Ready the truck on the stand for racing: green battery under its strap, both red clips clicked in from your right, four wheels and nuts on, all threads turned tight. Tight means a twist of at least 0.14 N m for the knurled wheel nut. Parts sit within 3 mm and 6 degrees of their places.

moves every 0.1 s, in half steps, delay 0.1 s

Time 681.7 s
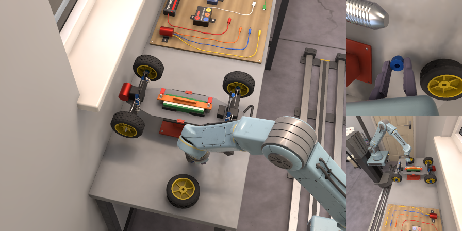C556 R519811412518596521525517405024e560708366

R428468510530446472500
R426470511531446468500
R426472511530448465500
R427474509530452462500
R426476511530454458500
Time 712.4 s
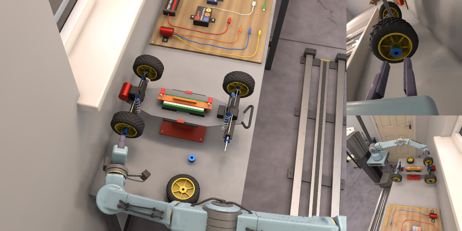C556 R456797422508514599485598488028e526770345

R534498477466480446500e523384484
R540498476466476446500
R543502475466474446500
R547502476466470446500
R552502477468466447500
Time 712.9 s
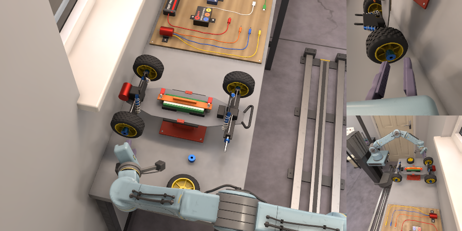C556 R466797416502541591538584461028e532741341

R554502476468464450500
R555504474470462454500
R560506475472458455500
R564506473471454457500
R565506474470452458500
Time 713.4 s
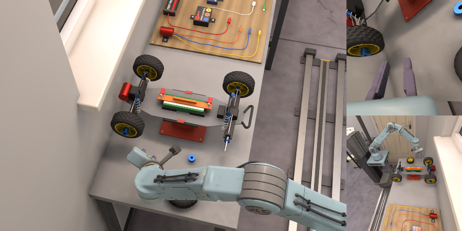C556 R481798409496566575582545465028e545719345

R570508474472450462500
R574510472473448465500
R580512469473446468500
R585514470474444471500
R585516470476446475500
